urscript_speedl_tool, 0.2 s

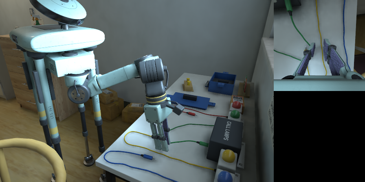R 87 417 517, 18 97 -13, -59 0 -81, 26. Base. Camera 466, 0 40 91, 100 1 0

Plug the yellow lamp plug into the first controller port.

speedl(in_tool([-0.006, -0.004, 0.078, 0.03, -0.08, 0.01]), a=5)
rq_move(200)
set_base([0.000, 0.000, 0.00])
